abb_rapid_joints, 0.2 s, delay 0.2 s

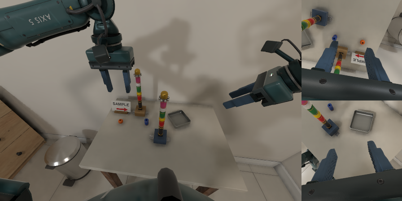R joints 61 66 -34 124 -83 84 -1, 416 -211 284, 35 48 -80, 82 -58 0, 57. L joints 112 41 -85 106 -68 102 -110, 402 148 307, 0 -1 -100, -1 100 -1, 50. Torso joints 314. Base. Camera 114 10 511, 76 9 -65, 12 -99 0
T_ROB_R: MoveAbsJ [60.8,66.3,-33.9,124.0,-82.9,83.7,-0.8], vmax, fine, tool0;
T_ROB_R: g_MoveTo 57.2;
T_ROB_L: MoveAbsJ [111.6,40.7,-85.5,106.4,-68.2,102.1,-110.3], vmax, fine, tool0;
T_ROB_L: g_MoveTo 49.7;
Set_torso [313.8];
Set_base [0.0,0.0,0.0];

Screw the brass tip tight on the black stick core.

Stop;
